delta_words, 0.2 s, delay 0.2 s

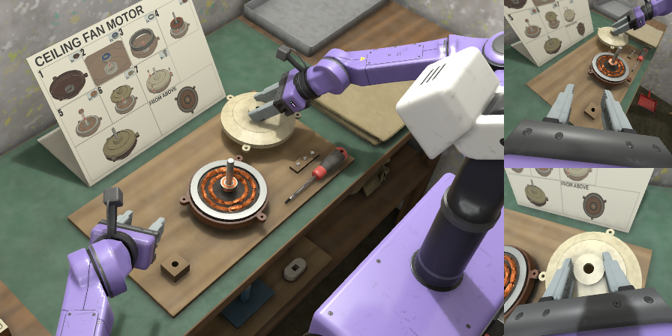R 92 1004 1052, -71 69 16, 21 0 98, 48. L -116 898 640, 19 55 81, 98 -1 -22, 46. Base. Camera 1924, 6 75 65, 100 -8 0

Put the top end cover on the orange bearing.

R left 13 up 94 near 40 cw 20 close 10 L near 1 tipaway 0 B500500500
